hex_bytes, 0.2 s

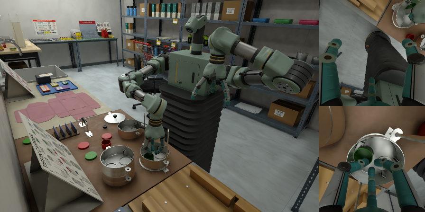R -7 585 717, -3 100 -2, 77 4 64, 14, tips 0 -17 146, 12 7 146, -13 7 146. L 238 313 764, 0 100 0, -98 0 -18, 142, tips 0 82 147, 71 -41 147, -71 -41 147. Base. Camera 1499, 2 43 90, 100 -4 0

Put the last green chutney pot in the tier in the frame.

8468475D5800800800DBF80080D80B800800800800800800800800800800800800000800800800800800800800800800800800800
